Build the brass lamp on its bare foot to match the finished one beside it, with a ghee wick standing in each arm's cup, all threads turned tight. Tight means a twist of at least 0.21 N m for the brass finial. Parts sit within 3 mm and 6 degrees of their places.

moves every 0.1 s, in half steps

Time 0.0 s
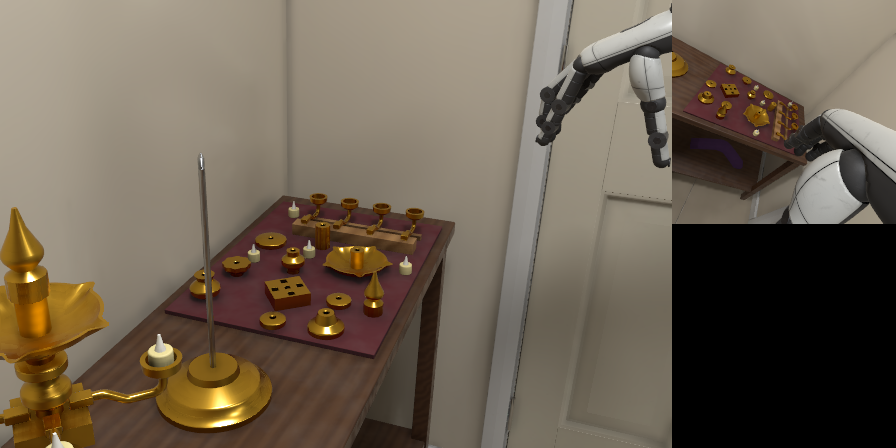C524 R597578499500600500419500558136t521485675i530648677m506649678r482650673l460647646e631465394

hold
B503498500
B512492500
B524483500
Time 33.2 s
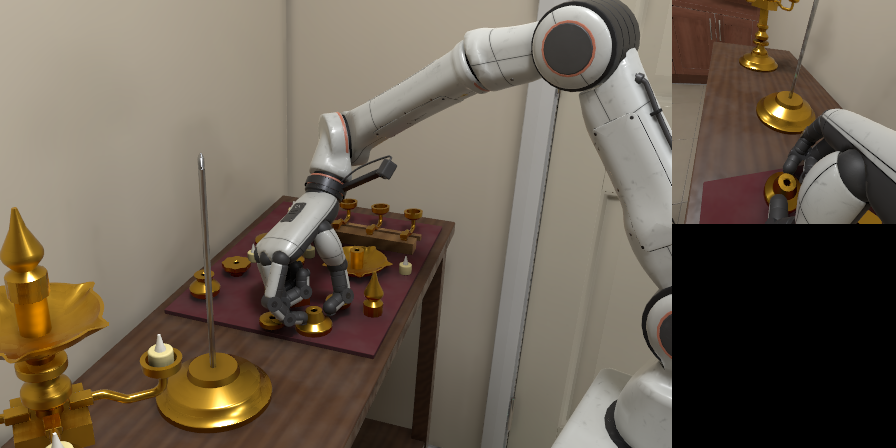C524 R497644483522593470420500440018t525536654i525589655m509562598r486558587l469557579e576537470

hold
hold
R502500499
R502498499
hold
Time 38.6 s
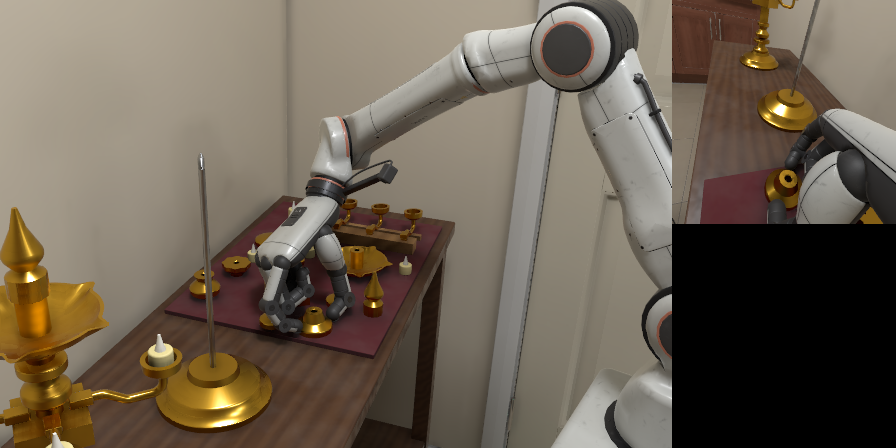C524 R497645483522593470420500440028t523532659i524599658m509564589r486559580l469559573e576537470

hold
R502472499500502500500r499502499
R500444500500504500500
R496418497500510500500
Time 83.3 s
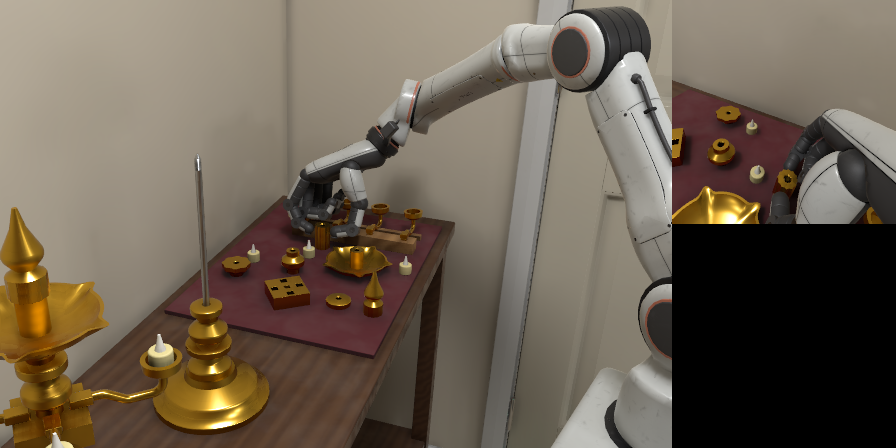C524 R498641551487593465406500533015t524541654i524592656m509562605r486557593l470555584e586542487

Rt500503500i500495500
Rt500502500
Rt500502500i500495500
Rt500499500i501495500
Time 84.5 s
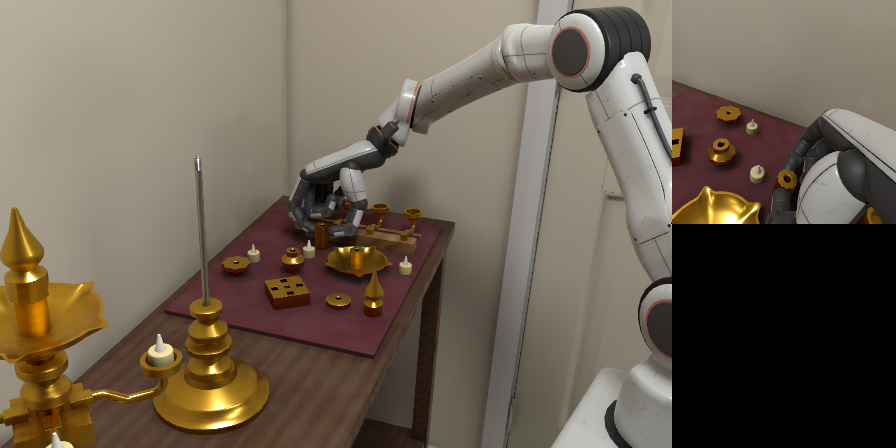C524 R498641551487593465406500533008t524545654i525586656m509562597r486557587l470557578e586542487

Rt501508497i502491496m500500496r500501496l500501497
R501494497m500500496r499501496l500501497
R498474492m500501496r499501496l500501497
R495450482
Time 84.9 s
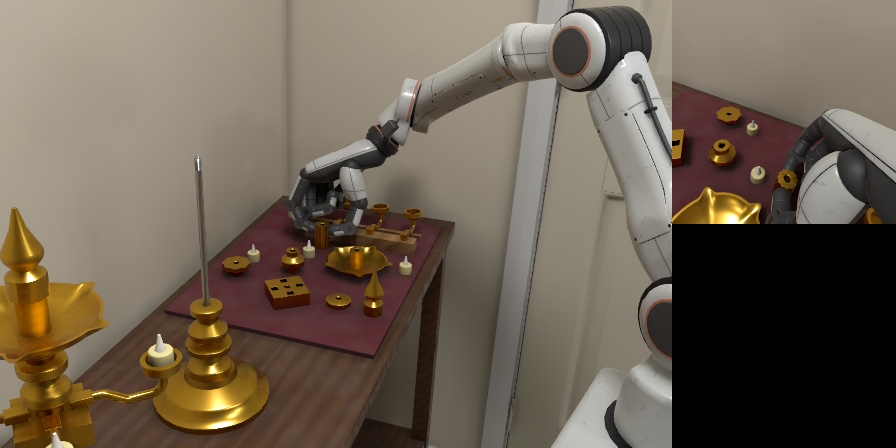C524 R497640551487593464406500534008t524545654i526586656m509562591r486558582l470558574e586541486

R486432458500498500500
R480430434500496500500m500502499r500502499l500501499
R473426417500494500500
R471428413
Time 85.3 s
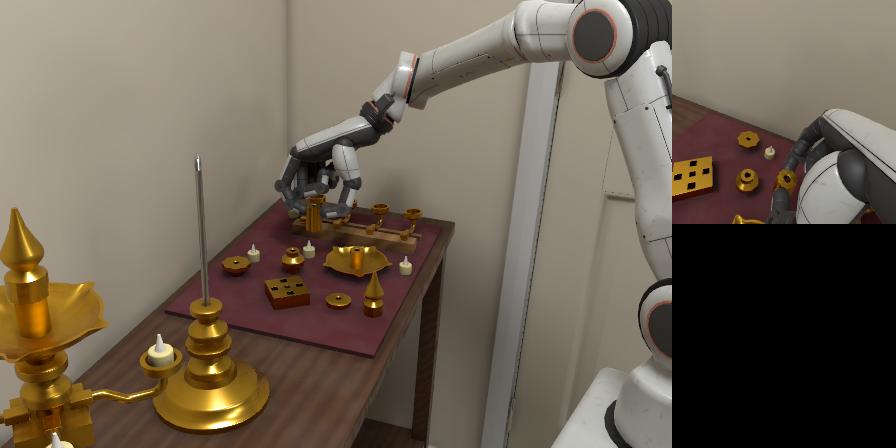C524 R493625538488593465405499532009t524545654i526586656m509564589r486560580l469560573e589534475

R471430413499496498500
R471430413500494500500
R472430415498494501500
R472430415497494499500
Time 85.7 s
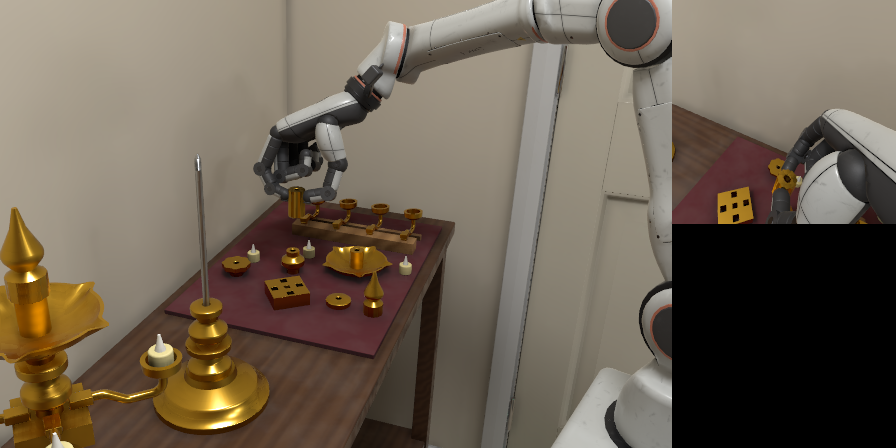C524 R487611519489593465404500529009t524545654i526586656m509564589r486560580l469560573e593528462

R472430415
R472428415498496501500
R473428412498494501500
R474430414500494500500
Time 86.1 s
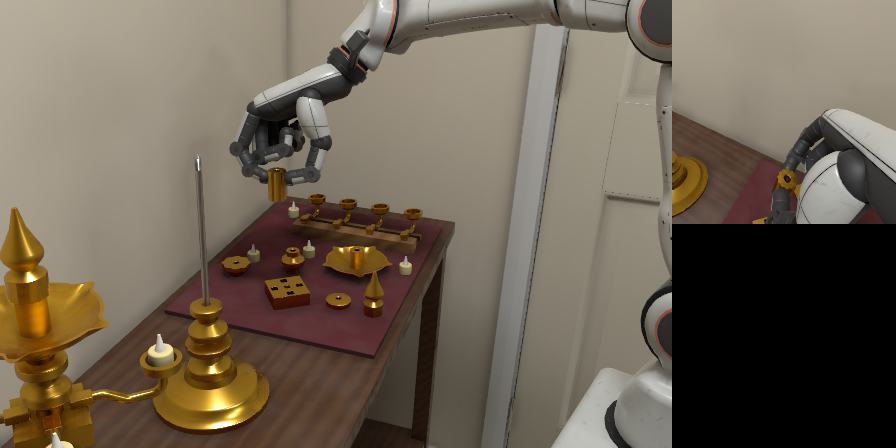C524 R481596501491593464403500525009t524545654i526586656m509564589r486560580l469560573e597525453

R473428412498494501500
R474428414498496501500
R472428415498496501500
R473430412498494501500
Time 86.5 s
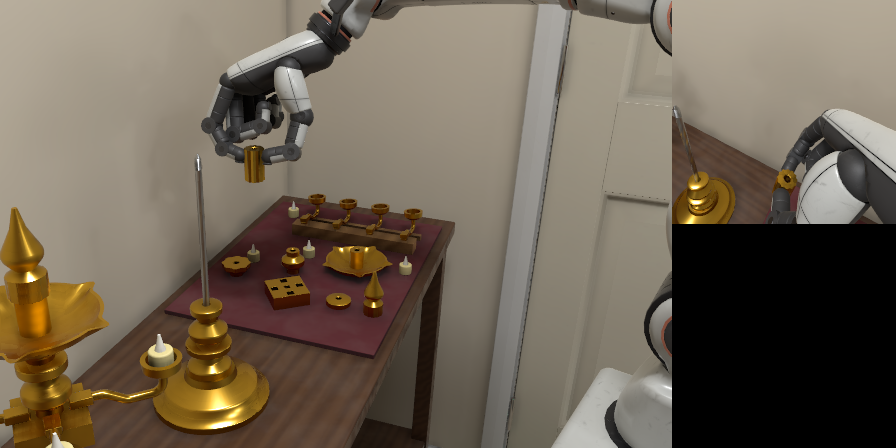C524 R475581482492593464403500522009t524545654i526586656m509564589r486560580l469560573e600523447

R474430414
R473432417500496500500
R475430416500494500500
R475434420
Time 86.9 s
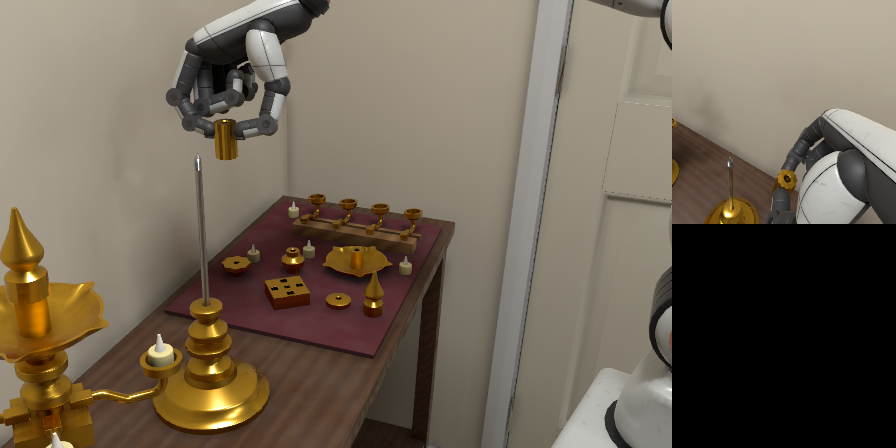C524 R468566463494593464402500519009t524545654i526586656m509564589r486560580l469560573e599523444

R480446434498496501500
R486460453
R495478478
R501492493
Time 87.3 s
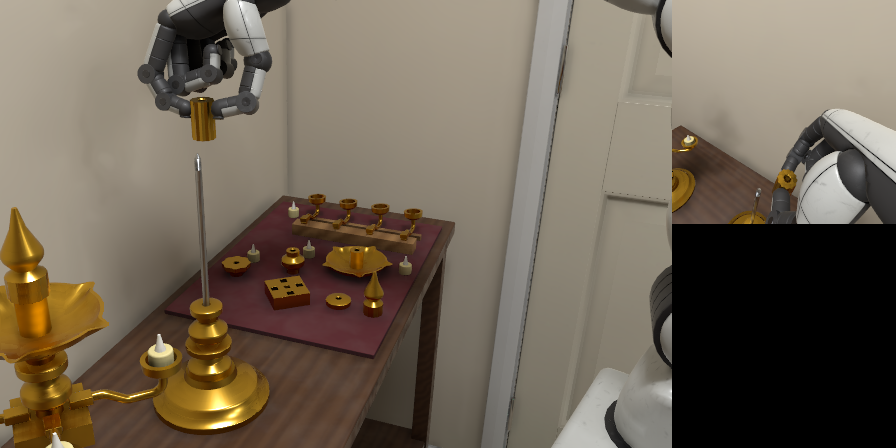C524 R465558453494593464401501517009t524545654i526586656m509564589r486560580l469560573e597524444

R503498501
hold
hold
hold
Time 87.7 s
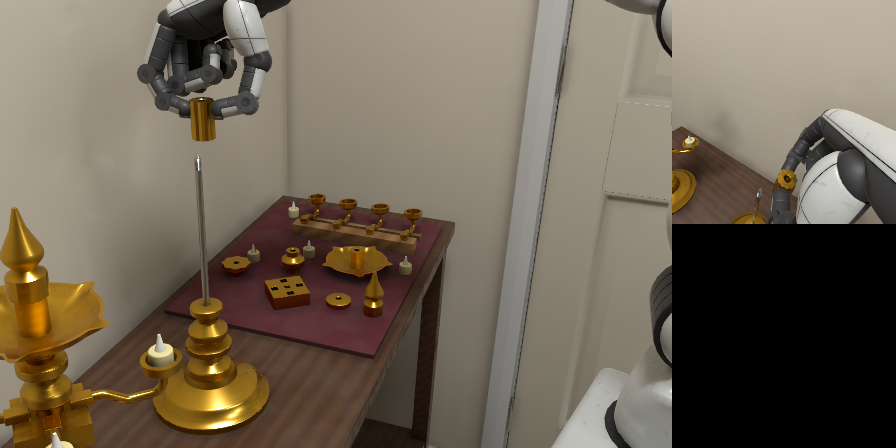C524 R465558453494593463401500517009t524545654i526586656m509564589r486560580l469560573e597524444

hold
R505498502
Rt502509497i501492497r499501499
R504496503
hold
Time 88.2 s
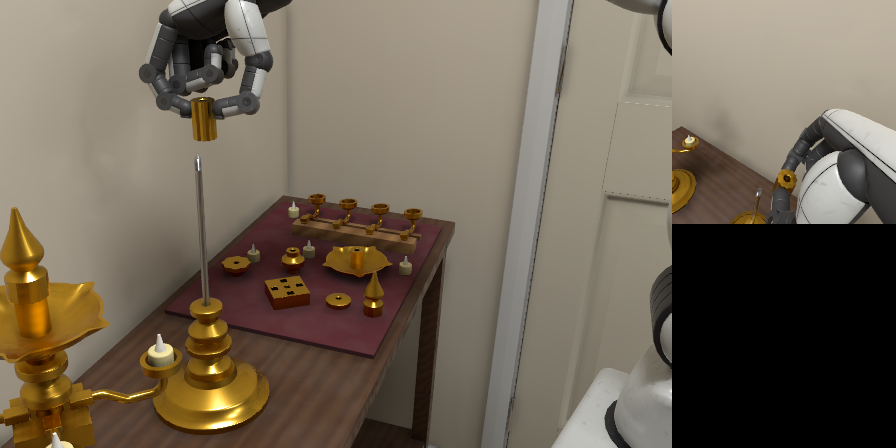C524 R465558453494593463401500517009t525545654i525586657m509564589r485561579l469560572e597524444

hold
R498498476
R496500455501500502500
R499506460
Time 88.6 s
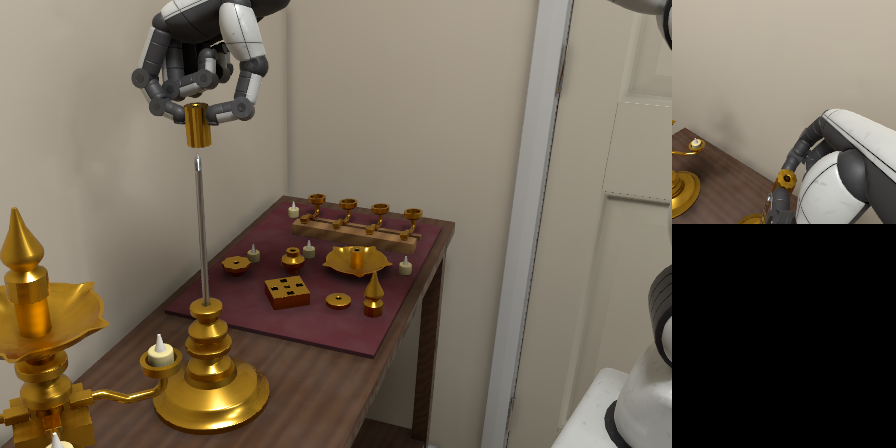C524 R464558447493593463401500517009t525545654i525586657m509564589r485561579l469560572e598523443

R501512477
R501518493
R502526499
R503548501
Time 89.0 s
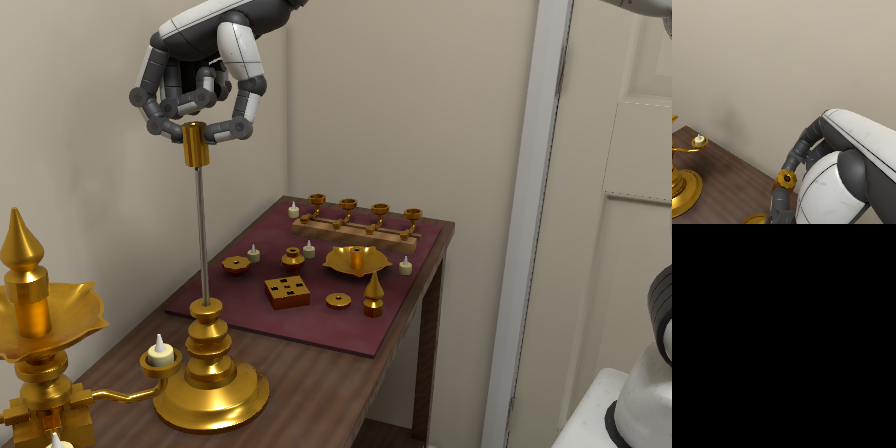C524 R464564445493593464401500517009t525545654i525586657m509564589r485561579l469560572e599523442

R503574501
R501594502
R501602502
R501606502
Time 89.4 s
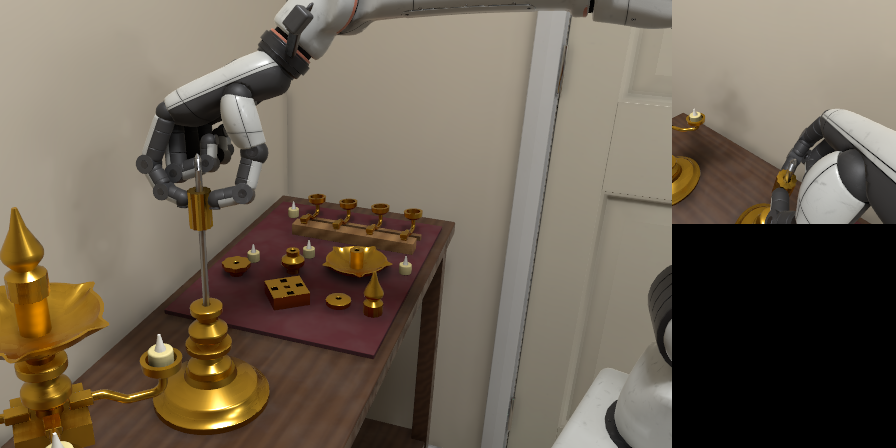C524 R464585445493593463401500517009t525545655i525586657m509564589r485561579l469560572e601523441

R501606502
R501598502
R501586502
R501556502
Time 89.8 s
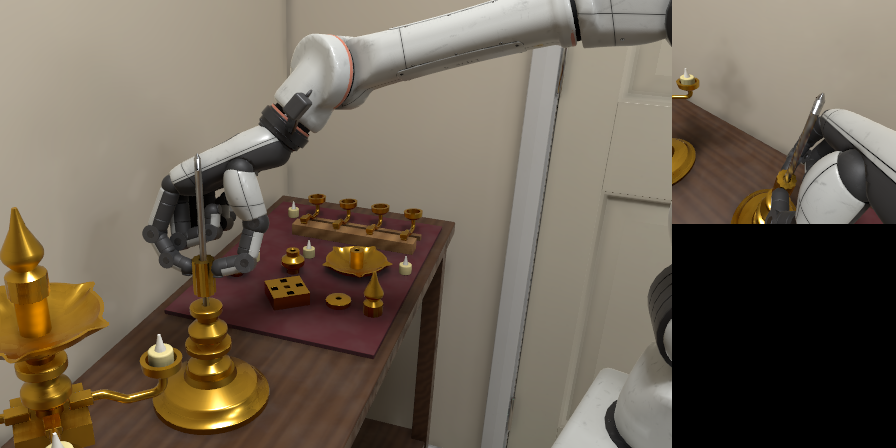C524 R464606445494593463401500517009t525544655i525586657m509564589r485561579l469560572e598523442

R502532504
R502514504
hold
R503498501502500499500
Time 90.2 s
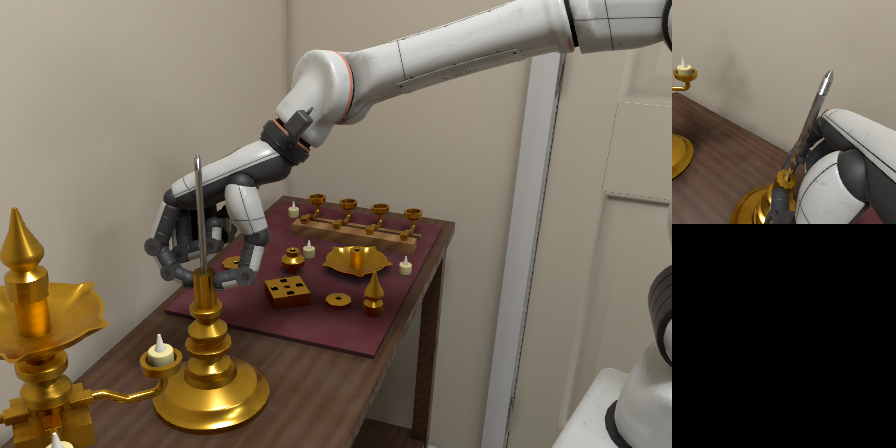C524 R464609445493593464401499517009t526544655i525586657m509564589r485561579l469560572e597523442

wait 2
R501498502t500507497i501494497
Rt500502499i500498499
R501496502t500499500i500501500
R502492504t500499500
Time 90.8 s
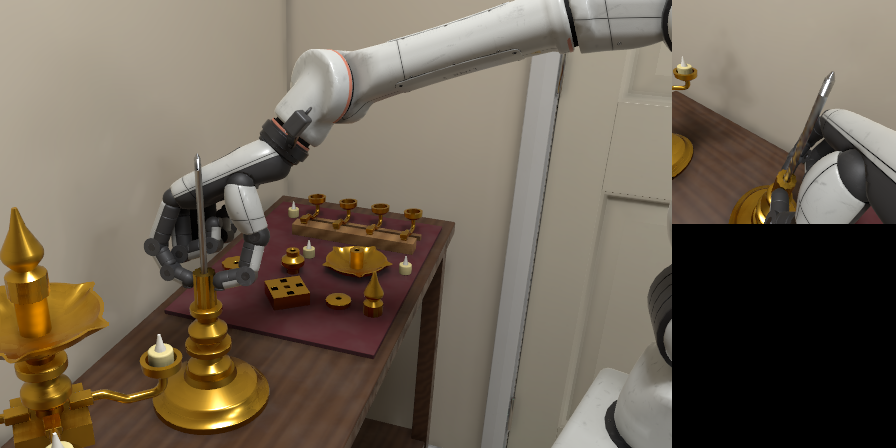C524 R464609445493593464401500517011t526543655i525586657m509564589r485561579l469560572e597523442

R504482516t500499500i500502500
R509472534500498500500t500498500i500502500
R518482554500492500500t499494501i499507500m500499502r500499502l500499502
R527504570498486501500t498489502i498512500m500499508r501496505l500500504
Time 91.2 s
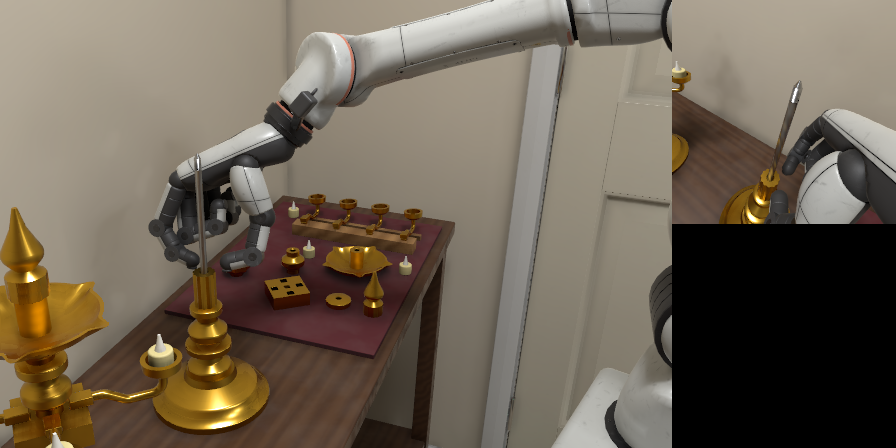C524 R466605452494593464401499514015t525540655i525590657m509564590r485560580l469560573e598523443

R530526580498482501500t496487509i497515507m500499508r500497508l500498505
R532536585500478500500t496487516i497517517m500500509r500499505l502497508
R533542587499478498500t498490515i499508514m500499508r500500503l501498505
R534542584499478498500t499495509m500499507r500500503
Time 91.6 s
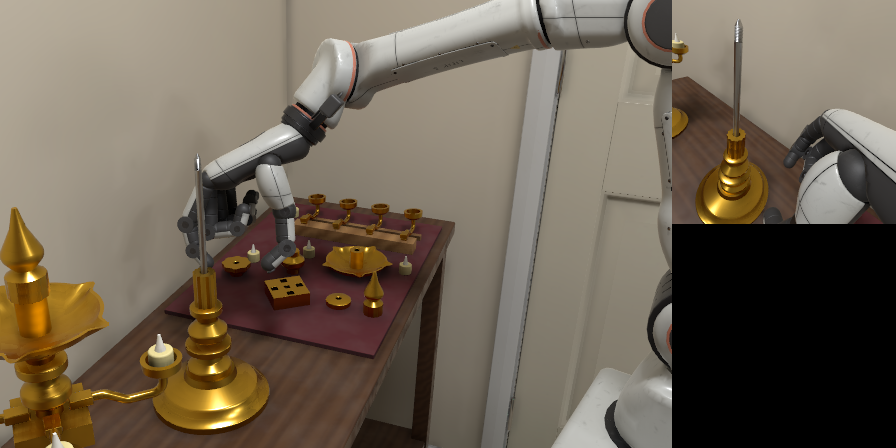C524 R472612470500593463400499499041t521524670i521610672m509563601r486558587l469557581e592526450

R535544586500476500500t499497503i500501502l500500502
R535544586500476500500t498500501r500500503l500500502
R535544586499478498500t500498500m500500501r500500503
R534542584499478498500t501496500r500500503l501499502
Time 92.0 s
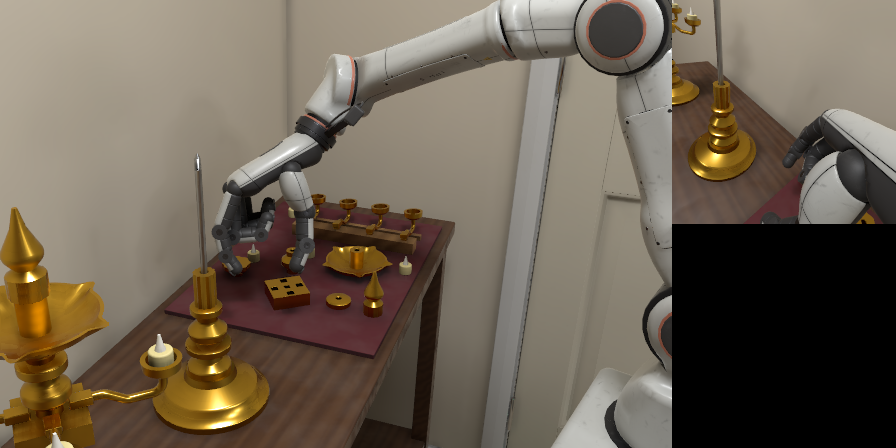C524 R480622488506593463402499482043t520522674i521611674m509562605r486557591l469557583e584531462

R534542584500478500500t501500499r500500503
R531540579502480499500
R527532563501484497500
R518522542499488498500
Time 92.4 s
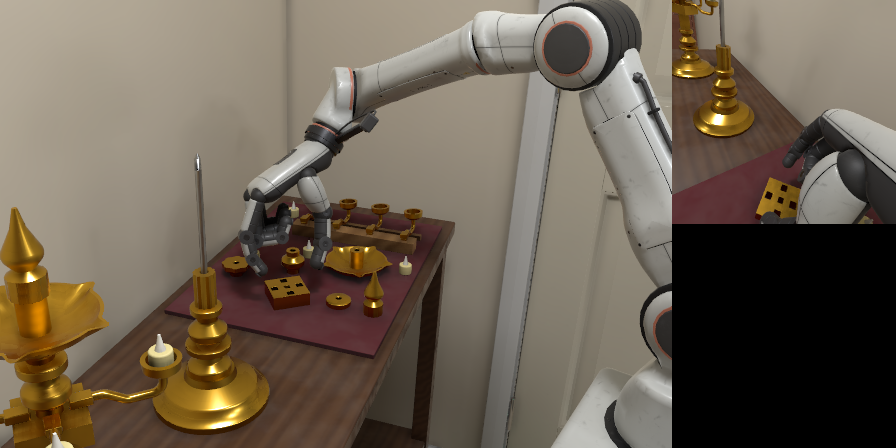C524 R487630505512593464405499467043t521522673i521611674m509562605r486557593l470556584e577539475

R510510522t499501500
R505502504502498499500
Rt499500500
hold
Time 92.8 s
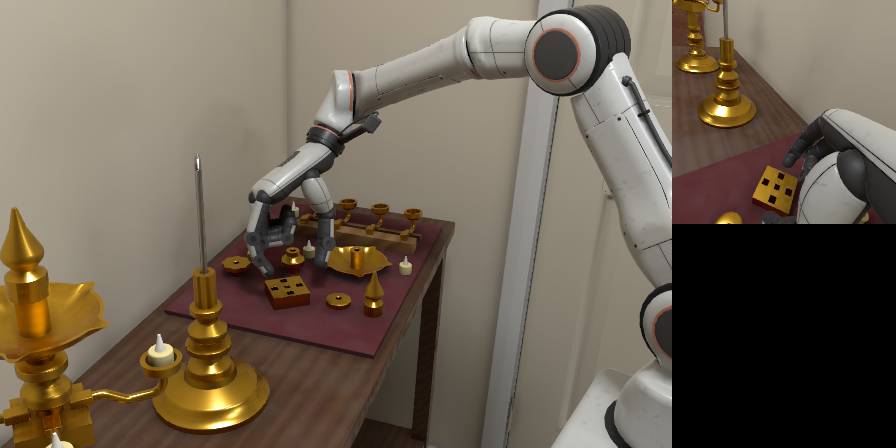C524 R488632508513593465406500465042t520523673i521611674m509562605r486557593l470556584e576540477

hold
Rt501500500
R499498498
hold
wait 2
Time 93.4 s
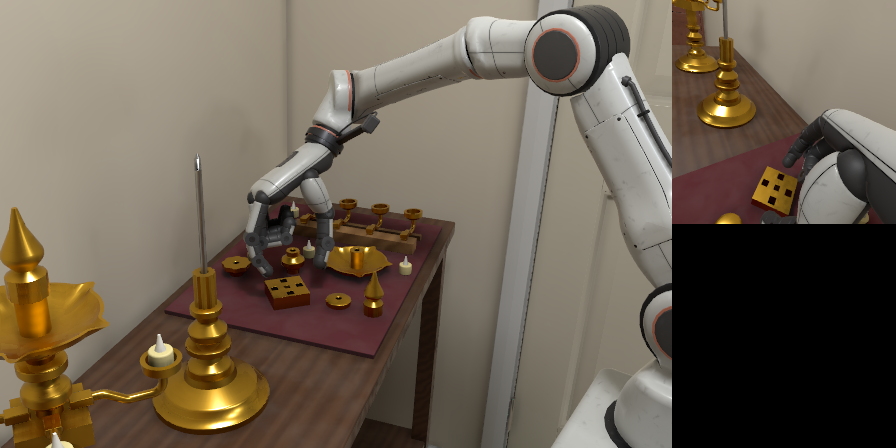C524 R488632507513593465406500465042t521523673i521611674m509562605r486557593l470556584e576540477

R491516491500504500500
R481536485500506500500
R483544486500506500500
R493538495
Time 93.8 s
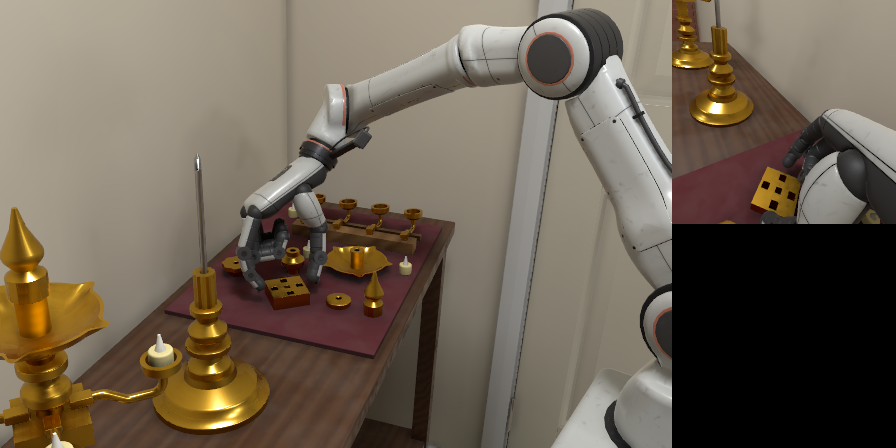C524 R484638505513593464405500467042t521523673i521611674m509562605r486557593l470556584e574542477

R499522498
hold
hold
hold
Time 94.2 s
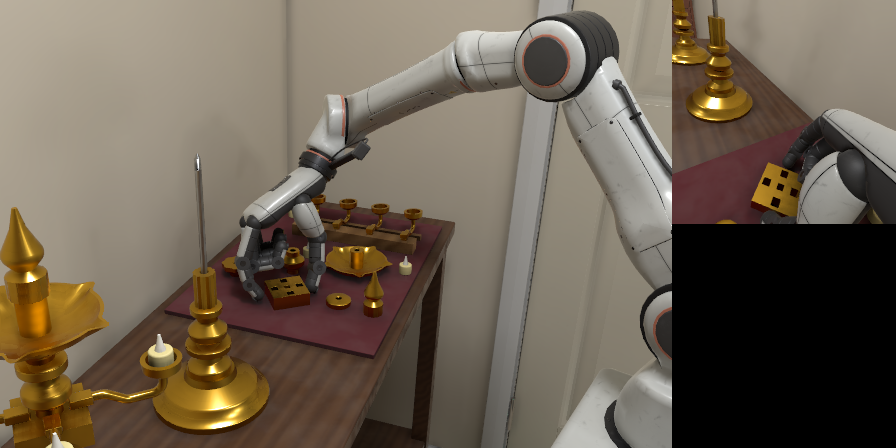C524 R484641505512593464405500468042t521523673i521611674m509562605r486557593l470556584e573542478

R502502499i500497495
R503508496t501504495i501492485
R503510494t502509486i502489484
R503512494t502512483i502490489
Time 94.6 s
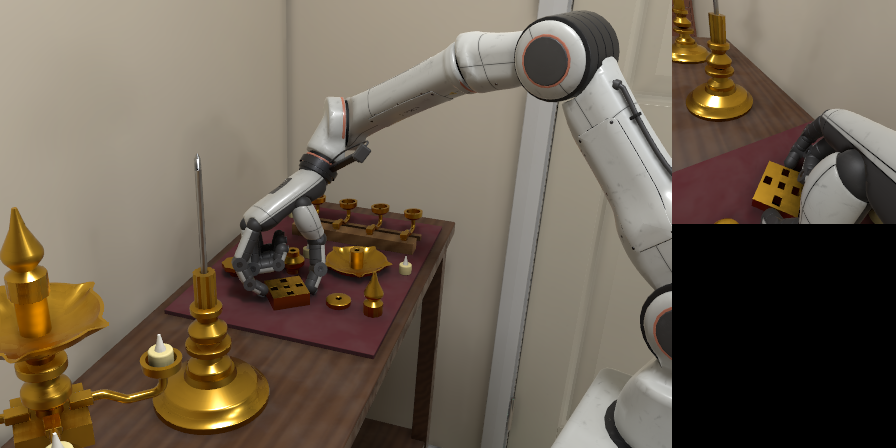C524 R484643505512593465405500468035t522526668i522603661m509562605r486557593l470556584e573542478

R502508495t500507497i500499501
R501502497t499508505i501490501m500500496r500500497l500500497
R502502499t500516505i503481498r500500496l501500496
Rt501521500i503478494m500500495r500500496l501501496
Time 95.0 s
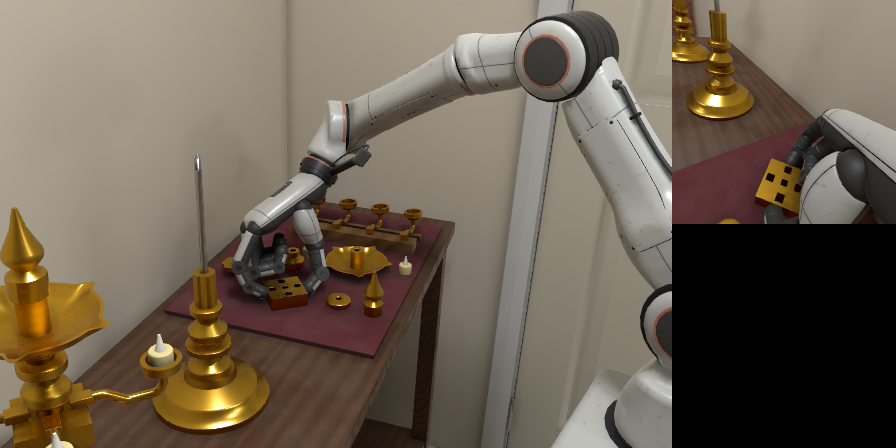C524 R484643504512593464405500468033t523528667i522603662m509562602r486557591l470556582e573542478

R504506498t501522496i504478490m500500495r500500496l501501496
Rt500523492i503479489r500500496
Rm500500496r500501496l501501497
Rm500500496r500501496l500501497
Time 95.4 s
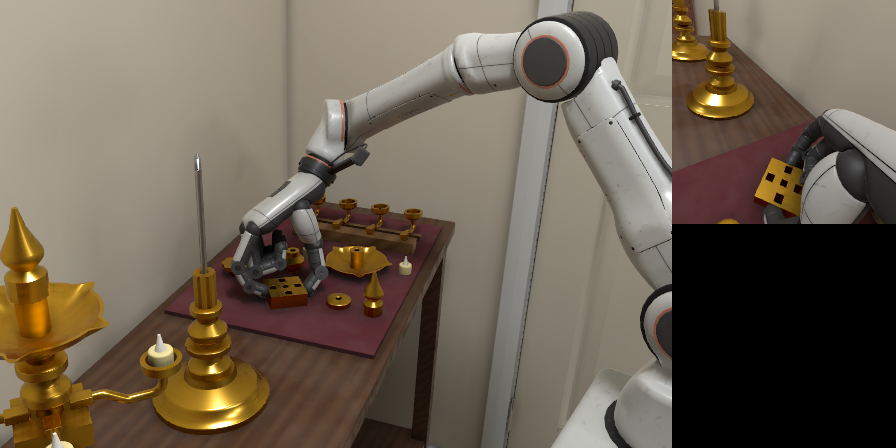C524 R484644504513593465405501468032t523528666i523602659m509562597r486557586l470557578e573542478

hold
Rt500523494i503481493m500500496r500501496l500501497
Rm500500496l500501497
hold
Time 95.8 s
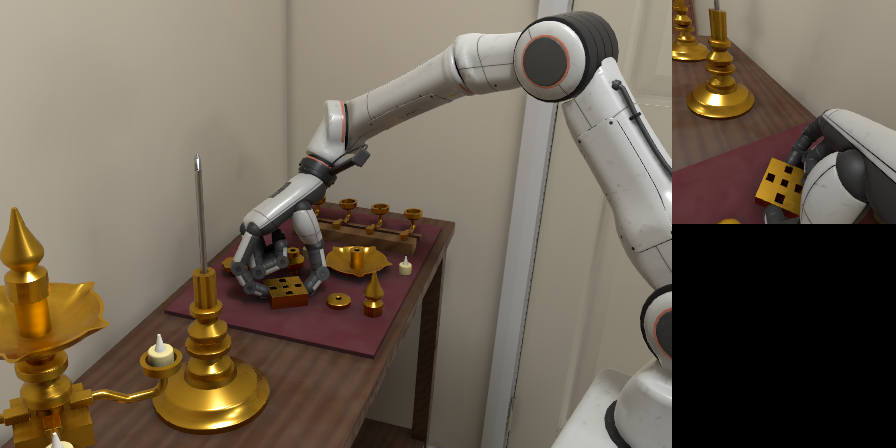C524 R484644504513593465405501468032t522528665i523602659m509562592r486558582l469558574e573542478

R502500499m500501497r499502498l500501498
R503482496
R500458491499504503500
R493430479499510503500
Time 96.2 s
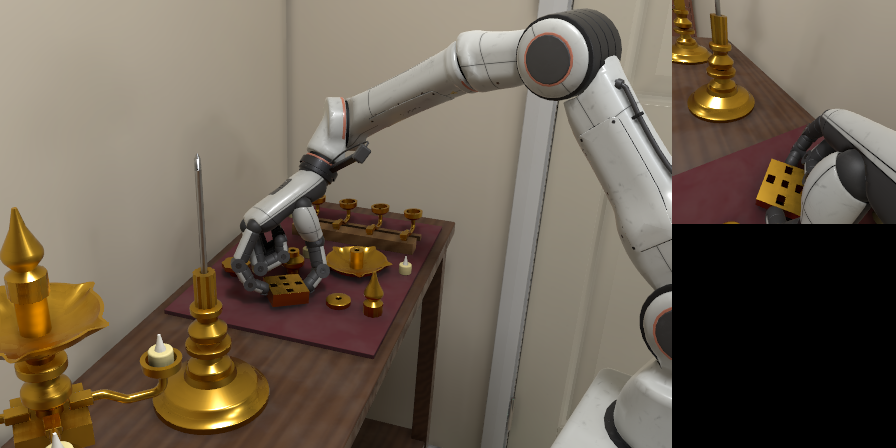C524 R484641503512593464405500469033t520528666i523601659m509563589r486560580l469559572e574541476

R488410466501514502500t504523494m500501500r500501499
R487408455500518500500
R484408450500520500500
R483408448500520500500
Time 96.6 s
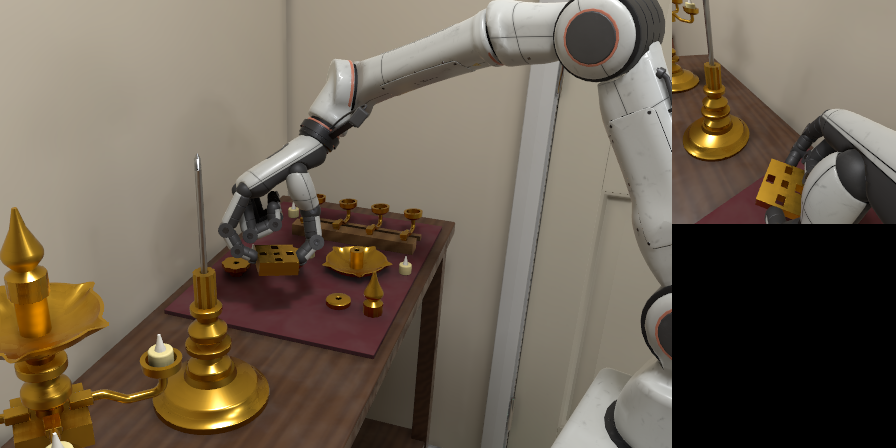C524 R481622494507593463402500482034t520528666i523601659m509564589r486561579l469559572e582532465

R485408447500520500500
R485408447500520500500
R485408447498520501500
R486410449498520501500t504524494
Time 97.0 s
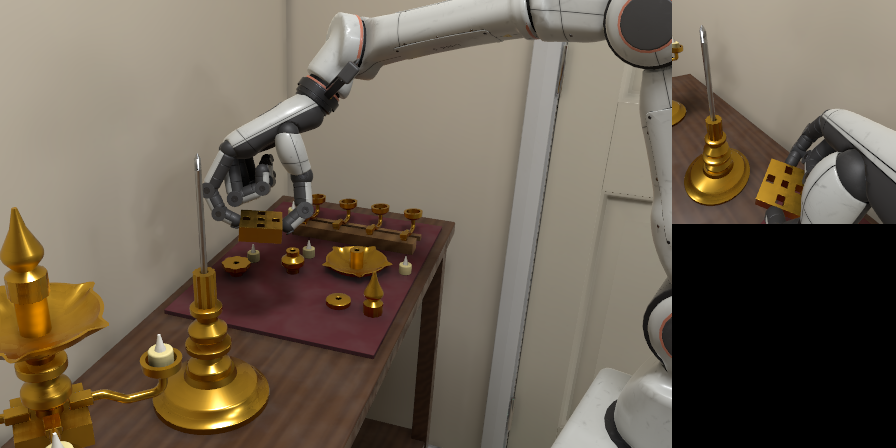C524 R477603482501593462400500498034t520528666i523601659m509564589r486561579l469559572e591526454

R486412449500520500500
R485408447501520502500
R486410449501520502500
R485408447500520500500
